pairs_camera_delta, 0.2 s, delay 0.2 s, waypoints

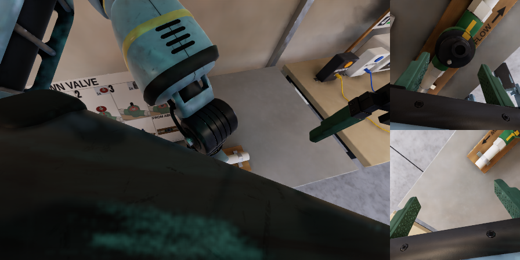R 262 27 207, 0 48 88, -93 -33 18, 110. L 24 90 399, 1 46 89, 59 71 -38, 72. Base. Head 22 62. Camera 536, 0 -47 -88

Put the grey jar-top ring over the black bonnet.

R: position x=+0 y=+0 z=+0 rotation rx=+0.5 ry=+0.0 rz=+0.1 | L: position x=+1 y=+0 z=+1 | base forward=+0 left=-6 turn_left=+1.5 | head pan=-0.4 tilt=-0.7
